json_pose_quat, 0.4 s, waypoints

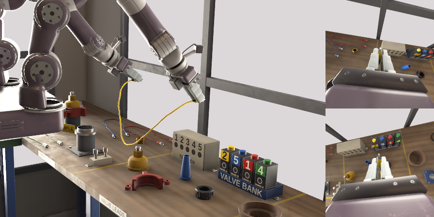R 526 -310 335, 65 2 -76, 2 -100 0, 13. L 530 73 340, 82 2 -57, 1 -100 -1, 13. Base. Camera -390 -1440 631, 55 80 -23, 83 -56 3
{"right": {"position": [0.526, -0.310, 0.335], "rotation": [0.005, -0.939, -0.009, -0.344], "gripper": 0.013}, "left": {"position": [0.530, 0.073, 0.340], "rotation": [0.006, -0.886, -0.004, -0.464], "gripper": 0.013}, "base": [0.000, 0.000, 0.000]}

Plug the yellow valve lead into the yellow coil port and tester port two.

{"right": {"position": [0.527, -0.308, 0.330], "rotation": [0.004, -0.939, -0.009, -0.344], "gripper": 0.000}, "left": {"position": [0.530, 0.069, 0.336], "rotation": [0.007, -0.886, -0.004, -0.464], "gripper": 0.000}}
